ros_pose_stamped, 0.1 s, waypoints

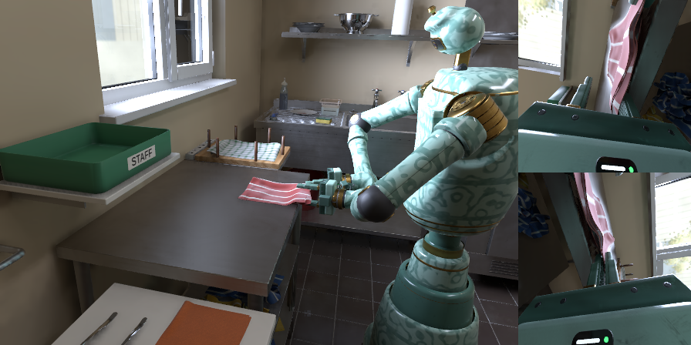R 477 -77 899, 98 18 -11, 11 1 99, 5. L 491 48 914, 98 -17 -6, -5 1 -100, 44. Base. Camera 352 1234 1413, 22 -91 -34, -97 -25 3
right_pose: {position: {x: 0.4773, y: -0.0766, z: 0.8986}, orientation: {x: 0.482, y: 0.570, z: 0.513, w: 0.424}}
right_gripper: {position: 0.0046}
left_pose: {position: {x: 0.4915, y: 0.0482, z: 0.9136}, orientation: {x: -0.467, y: 0.556, z: -0.525, w: 0.443}}
left_gripper: {position: 0.0439}
base: {forward: 0.0000, left: 0.0000, turn_left: 0.000}

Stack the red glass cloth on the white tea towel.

right_pose: {position: {x: 0.4772, y: -0.0766, z: 0.8987}, orientation: {x: 0.482, y: 0.569, z: 0.513, w: 0.425}}
right_gripper: {position: 0.0002}
left_pose: {position: {x: 0.4917, y: 0.0485, z: 0.9061}, orientation: {x: -0.464, y: 0.557, z: -0.527, w: 0.443}}
left_gripper: {position: 0.0004}
base: {forward: -0.0004, left: 0.0002, turn_left: 0.000}
